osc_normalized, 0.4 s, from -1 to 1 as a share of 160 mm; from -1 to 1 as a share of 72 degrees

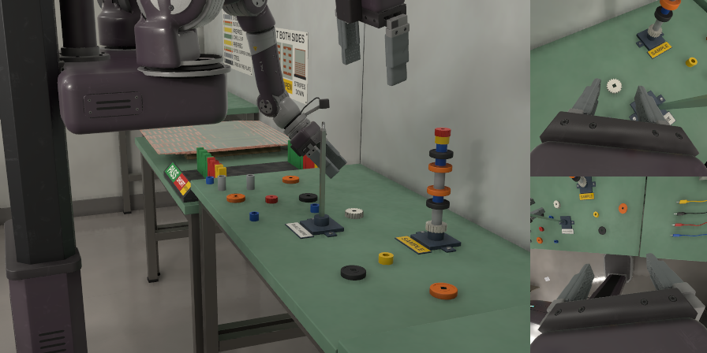R 324 -256 438, 23 23 -95, 17 -97 -19, 94. L 553 293 125, 55 -46 -70, -68 -74 -5, 62. Base. Camera -171 -1098 543, 35 90 -27, 93 -36 -1

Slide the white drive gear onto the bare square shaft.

[0.000, -0.002, 0.000, 0.000, 0.000, 0.000, -1.00, 0.224, -0.089, -0.198, -0.043, 0.009, 0.121, -0.31, 0.000, 0.000, 0.000]
